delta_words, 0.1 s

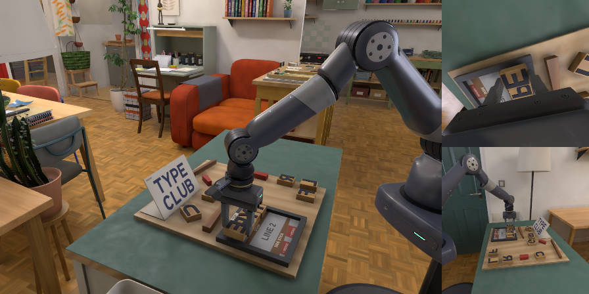R 52 480 619, 0 100 0, -89 0 46, 55. Base. Camera 540, 1 39 92, 100 -2 0

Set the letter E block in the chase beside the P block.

R right 2 down 4 away 4 tipaway 0 close 10
